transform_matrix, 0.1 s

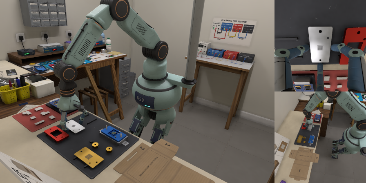R 516 -89 12, 0 0 -100, 85 -52 0, 67, tips 0 -41 143, 36 20 144, -36 21 143. Base. Camera 929 559 514, -75 -52 -41, -59 80 6
matrix: 0.524 0.852 -0.001 0.516 0.852 -0.524 0.002 -0.089 0.002 -0.002 -1.000 0.012; gripper: 0.067; thumb: 0.000 -0.041 0.143; index: 0.036 0.020 0.144; middle: -0.036 0.021 0.143
base: 0.000 0.000 0.000

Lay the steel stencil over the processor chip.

gripper: 0.057; thumb: 0.000 -0.036 0.138; index: 0.031 0.018 0.138; middle: -0.031 0.018 0.137
